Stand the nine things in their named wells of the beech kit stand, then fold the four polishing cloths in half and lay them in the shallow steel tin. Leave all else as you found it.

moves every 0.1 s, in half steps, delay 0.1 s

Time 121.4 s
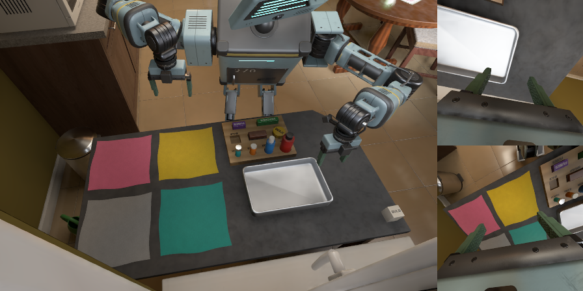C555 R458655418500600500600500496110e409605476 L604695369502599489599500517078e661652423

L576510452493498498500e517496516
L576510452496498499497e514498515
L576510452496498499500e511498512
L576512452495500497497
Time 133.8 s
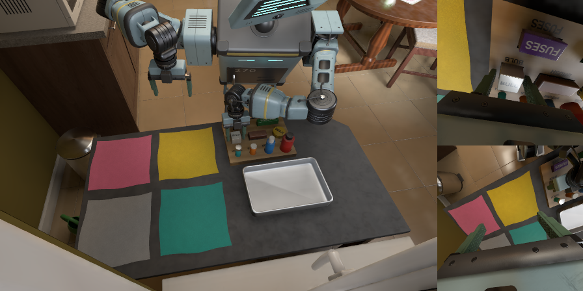C555 R458655418500600500600500496110e409604476 L518722417505597477599499516057e587658403

hold
L500484502
L499466504e499476496
L499446504e499464496
L499432504500502500500e500462498
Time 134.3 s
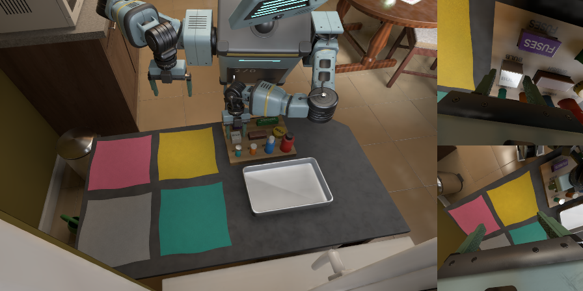C555 R458655418500600500600500496110e409604476 L518717417504597477599499516057e587656403

L502424500504512501500e510460498
L507428494508520500500
L514432488511528501500
L517438487511532501500
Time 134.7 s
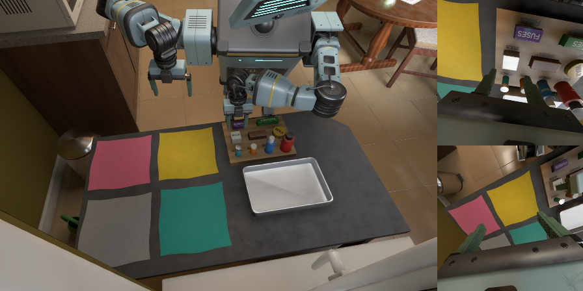C555 R458655418500600500600500496110e409604476 L519701417502598481600499506057e590648402

L521456486508534500500
L523474486506536499500
L522486488503536497500
L518492491501536498500
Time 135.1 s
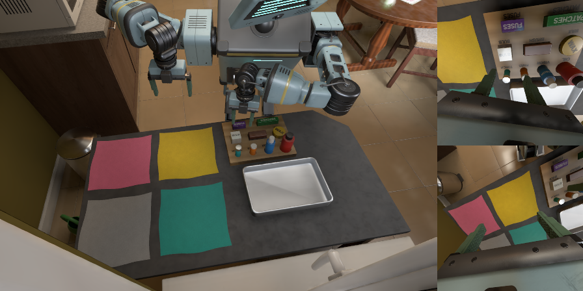C555 R458655418500600500600500496110e409604476 L524693414498599487598500479057e598644401

L519496493501536498500
L522498490503534497500
L524500490503536497500
L524500490501536498500
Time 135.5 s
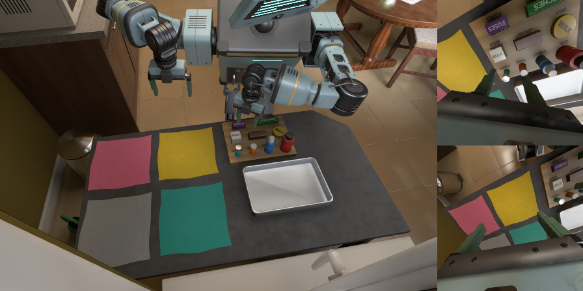C555 R458655418500600500600500496110e409604476 L528692412497599490589498454057e604644401

L525498492501536498500
L526498489501536498500
L526500489501536496500e525496502
L526500489503536495500e523496502
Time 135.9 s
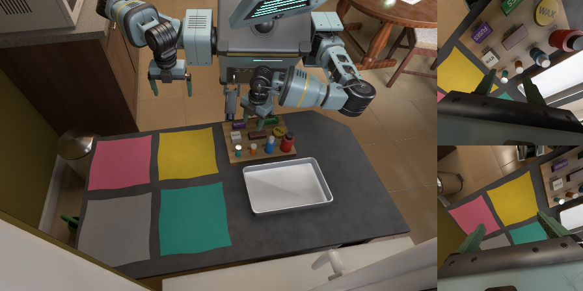C555 R458655418500600500600500496110e409604476 L534691410496600492573498431057e611645401

L526498489503534497500e528498503
L524498490501534498500
L526500489501536498500
L527498491501536498503
